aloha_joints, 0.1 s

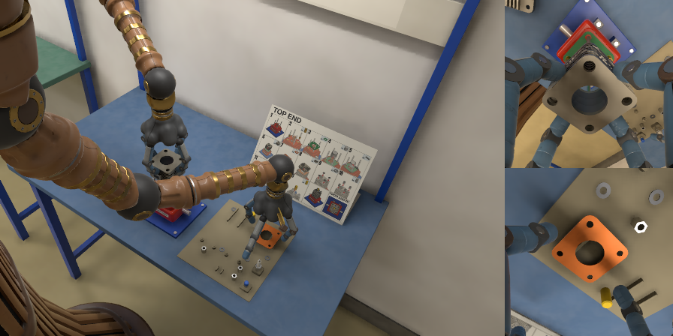R joints -34 25 49 67 -19 -85 -120, 686 -205 53, 0 0 -100, -34 94 0, 103, tips 0 -61 179, 143 0 160, 0 61 179, -146 0 157. L joints 33 81 -124 119 63 -66 -66, 478 82 244, 0 0 -100, 94 33 0, 80, tips 0 51 178, 50 0 178, 0 -48 178, -49 0 178. Torso joints 692. Base. Camera 73 -745 1108, 49 52 -69, 78 -62 9
[0.576, 1.421, -2.170, 2.085, 1.107, -1.150, -1.149, 0.41, 0.000, 0.051, 0.178, 0.050, 0.000, 0.178, 0.000, -0.048, 0.178, -0.049, 0.000, 0.178, -0.589, 0.442, 0.850, 1.178, -0.324, -1.481, -2.095, 0.53, 0.000, -0.061, 0.179, 0.143, 0.000, 0.160, 0.000, 0.061, 0.179, -0.146, 0.000, 0.157, 0.692, 0.000, 0.000, 0.000]

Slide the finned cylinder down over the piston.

[0.576, 1.418, -2.172, 2.083, 1.105, -1.149, -1.149, 0.33, 0.000, 0.032, 0.172, 0.021, 0.000, 0.168, 0.000, -0.020, 0.168, -0.022, 0.000, 0.168, -0.589, 0.442, 0.850, 1.178, -0.323, -1.481, -2.095, 0.53, 0.000, -0.061, 0.179, 0.147, 0.000, 0.156, 0.000, 0.061, 0.179, -0.147, 0.000, 0.158, 0.692, 0.000, 0.000, 0.000]
